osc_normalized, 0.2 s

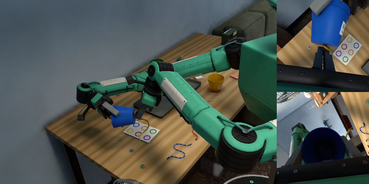R 664 -212 1061, -42 88 -22, -24 -34 -91, 85. L 590 -181 1069, 41 -21 -89, -46 -89 0, 4. Base. Camera 833 599 1680, -26 -81 -53, -92 37 -11

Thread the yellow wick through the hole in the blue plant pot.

[0.000, 0.002, 0.000, 0.000, 0.000, 0.000, -0.47, 0.001, -0.002, 0.002, 0.001, 0.004, 0.000, 0.92, 0.000, 0.000, 0.000]
